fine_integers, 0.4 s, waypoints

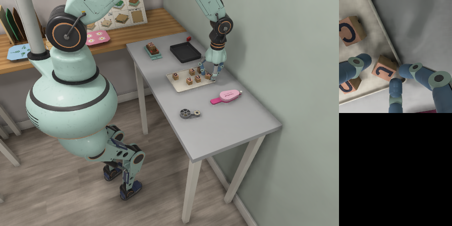R 456 -274 827, 0 0 -100, 27 -96 0, 31, tips 0 -43 147, 12 7 147, -11 7 147. Base. Camera -283 -737 1469, 48 49 -73, 71 -70 1
45635,-27379,82678,31106,4220,45,3100,0,-4348,14679,1165,703,14682,-1144,700,14679,0,0,0

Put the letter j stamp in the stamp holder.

45620,-27374,82683,31105,4222,46,406,0,-3154,14689,475,293,14413,-408,295,14411,-1,10,-1
